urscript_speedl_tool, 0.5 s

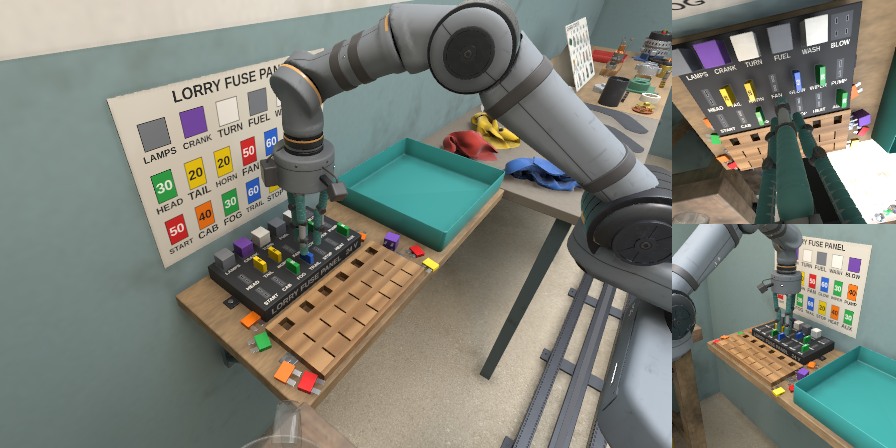R -42 465 551, 1 100 1, 15 -1 99, 28. Base. Camera 542, 2 61 79, 100 -3 0

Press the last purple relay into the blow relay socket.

speedl(in_tool([-0.174, 0.115, 0.003, -0.48, -0.29, -0.73]), a=5)
rq_move(176)
set_base([0.000, 0.000, 0.000])
